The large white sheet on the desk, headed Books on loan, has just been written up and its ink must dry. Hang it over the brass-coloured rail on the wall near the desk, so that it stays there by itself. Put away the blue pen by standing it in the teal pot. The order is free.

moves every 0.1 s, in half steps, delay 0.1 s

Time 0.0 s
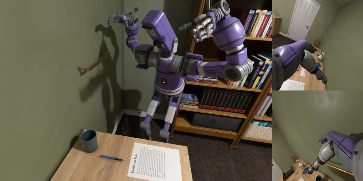C531 R474524502503535406406469485096t515488623i521606624m504606625r487607622e494574600 L551518392411543485484502599096t515512623i521394624m504394625r487393622e628561409

hold
R500506498e492506497 L498508498e487512493
R498520496e479522490 L498522498e463536480
R498536496e470540487 L498538496e451554473
R498546498e470550487 L498548496e453560475
R500540502e479544490 L500540500e462550484
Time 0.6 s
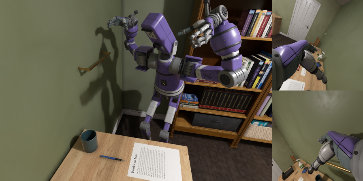C531 R474530502503535406406470485096t515488623i521606624m504606625r487607622e490579598 L550524391411543485484502599096t515512623i521394624m504394625r487393622e622568405

R502534502e483540490 L500532502e464542486
R502526504e483532488 L502524504e460534488
Re485520490 Le461520492
R500502502 L500500502
hold
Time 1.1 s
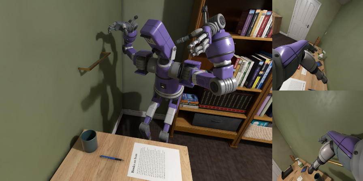C531 R474537502503535406406469486096t515488623i521606624m504606625r487607622e485589596 L551531391411543485484502599096t515512623i521394624m504394625r487393622e612579402

hold
hold
hold
Li499500500m500507500r500502500
Li497500500m500533494r500520501
Li495500500m501555473r501551487
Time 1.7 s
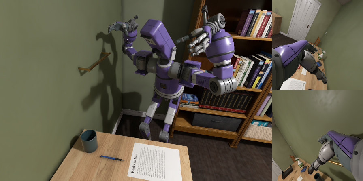C531 R474537502503535406406469485096t515488623i521606624m504606625r487607622e485589595 L551530392411543485484502599096t515512623i520394624m504399625r487395622e611579402

Li495500500m502550457r502562457
Lm502526461r502540448
Lr502514464
Lm500502493r501501484
Lm500501495
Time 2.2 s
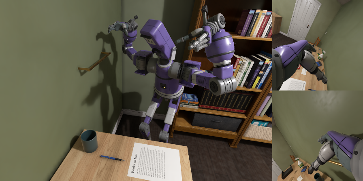C531 R474537502503535406406469485096t515488623i521606624m504606625r487607622e485589595 L551530392411543485484502599072t515512623i515395624m506456579r490460571e611579402

Lr500499497
R516498500500498500500 L492512497500502496500t500495502i500511502
R542496501500496502500 L479534490501504492500t500489502i500517500e518512500
R571494502498492504500 L466560484502506486500t500489501i500515496e539514504
R593492501499490506500 L458578481504506481500t500489500i500511489e545516505
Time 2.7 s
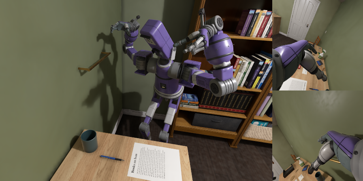C531 R479536502504535406406469484096t515488623i521606624m504606625r487607622e486588596 L548534391412546486486503599061t515507624i515406625m506457574r490460566e613580401

R605492502499488506500 L449590478506506481500t500491495i501511484e539520504
R603492504498488504500 L447592478506508483500t500490489i501511488e522526499
R589494504498490504500 L447594478504508483500t500488483i501510494
R571494502498492504500e510482499 L447596478504506483500t500490486i501509498
R544496501498494502500e491486493 L447596480505506487500t501489492i501505499
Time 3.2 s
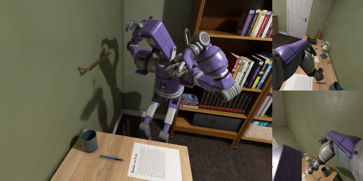C531 R507534503511534406410463476096t515488623i521606624m504606625r487607622e496583599 L534561385421562494493500600029t516486611i516427608m506457574r490459566e620587402

R516498500500496500500 L449594480503504490500t501490498i500503500
L450598482503504490500t500496499i501506499m500500499r500500499
L450598484501504492500t500502500i500501500m500499500r500501500
R500500500 L452598483501502494500t501500500
L452598483502502496500t500498499i500501499
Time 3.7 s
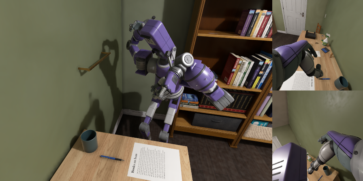C531 R510534503513534407411463474096t515488623i521606624m504606625r487607622e495581598 L521587380427569499497498600019t516478606i517433607m506456574r490460566e615599400

L454600483502502496500t501490498i502508497m500500497r500500498
L456598485t500499500i500499500m500501500r500499500
L454602487500502496500t500500501i499496502
L456600489498502496500m500500502r500500501
L456604489497504494500e481542508
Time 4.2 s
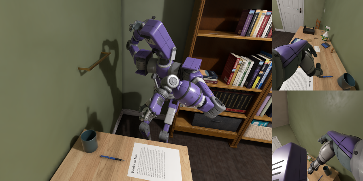C531 R510534504513534407411463474096t515488623i521606624m504606625r487607622e495581598 L510611376430571501499497600014t517474606i518433607m506457574r490460566e610613400

L458600489497504492500e479536508
L458600489497504490500e473536509
L458602489496506486500e467534510
L459604491494508483500e461530511
L459598491494510481500e455524511
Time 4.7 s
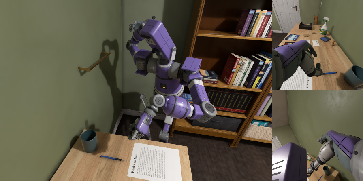C531 R510534504513534407411463474096t515488623i521606624m504606625r487607622e495581598 L498640373437577502503500600015t517474606i517431608m506456575r490460566e602624403

L457602491493512477500e447522512
L456602489493512473500e439516513
L461600490495510474500e439514515
L469598491496510478500e444518519
L481584494496506484500e460518519
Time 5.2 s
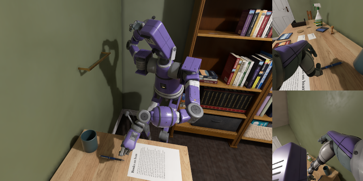C531 R510534503513534407411463474096t515488623i521606624m504606625r487607622e495581598 L487670370457590504515503599016t517474606i517431608m506456575r490460566e588629406

L490568499497504490500e476518515
L496542500
L500520500
hold
hold
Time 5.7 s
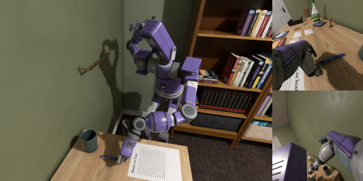C531 R510534504513534407411463474096t515488623i521606624m504606625r487607622e495581598 L485683370463593503518504598016t517474606i517431608m506456575r490460566e582633409

L500498500
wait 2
L502502500
L504504502
L504508502
L502510502
L500512500
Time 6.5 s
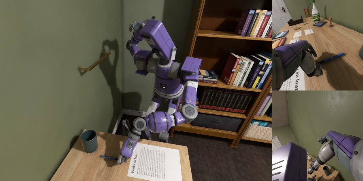C531 R510534504513534407411463474096t515488623i521606624m504606625r487607622e495581598 L486684370463593503518504598016t517474606i517431608m506456575r490460566e582634410

L498512500
L500512500
L500512500
L500512500
L500510500
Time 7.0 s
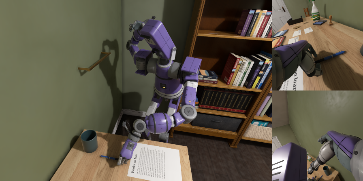C531 R510534504513534407411463474096t515488623i521606624m504606625r487607622e495581598 L486687370463593503518504598016t517474606i517431608m506456575r490460566e582635410

L500510500
L500512500
L500512500
L500512500
L500500500
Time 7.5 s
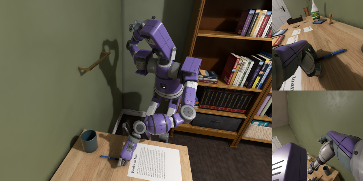C531 R510534504513534407411463474096t515488623i521606624m504606625r487607622e495581598 L486689370463593503518504598015t517474606i517431608m506456575r490460566e581636411

Lt500501501
hold
hold
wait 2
Lt501496500i501505500
Lt501495500
